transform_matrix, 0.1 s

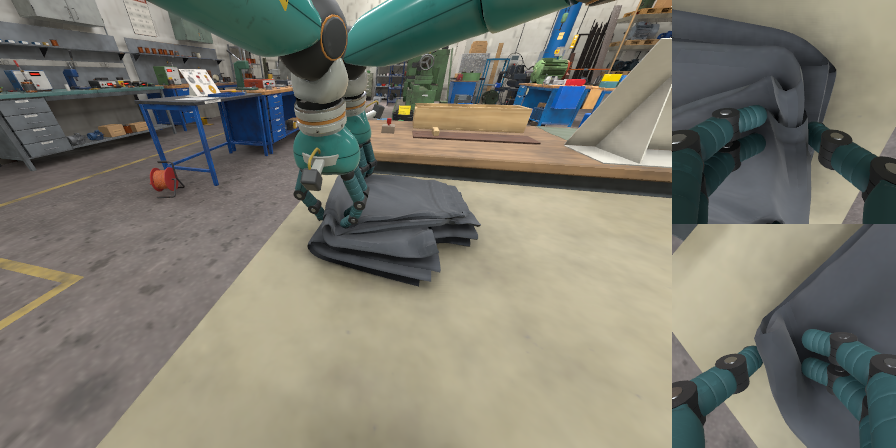R 683 -277 66, 27 -22 -94, -93 -31 -20, 27, tips 0 -23 146, 12 21 147, -12 20 146. L 515 -161 62, 17 -17 -97, 60 80 -3, 26, tips 0 23 146, 12 -20 147, -12 -21 147. Base. Head -22 32. Camera 191 -33 259, 79 -32 -53, -38 -93 0
right matrix: 0.243 -0.931 0.273 0.683 -0.927 -0.305 -0.217 -0.277 0.285 -0.200 -0.937 0.066; gripper: 0.027; thumb: 0.000 -0.023 0.146; index: 0.012 0.021 0.147; middle: -0.012 0.020 0.146
left matrix: -0.782 0.600 0.169 0.515 0.577 0.799 -0.168 -0.161 -0.236 -0.034 -0.971 0.062; gripper: 0.026; thumb: 0.000 0.023 0.146; index: 0.012 -0.020 0.147; middle: -0.012 -0.021 0.147
base: 0.000 0.000 0.000
head: -0.385 0.558

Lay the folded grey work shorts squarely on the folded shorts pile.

right matrix: 0.242 -0.931 0.272 0.683 -0.927 -0.305 -0.217 -0.278 0.285 -0.199 -0.937 0.064; gripper: 0.030; index: 0.012 0.022 0.147; middle: -0.012 0.024 0.147
left matrix: -0.782 0.600 0.169 0.515 0.577 0.799 -0.169 -0.162 -0.236 -0.034 -0.971 0.061; gripper: 0.029; thumb: 0.000 0.023 0.145; index: 0.012 -0.025 0.147
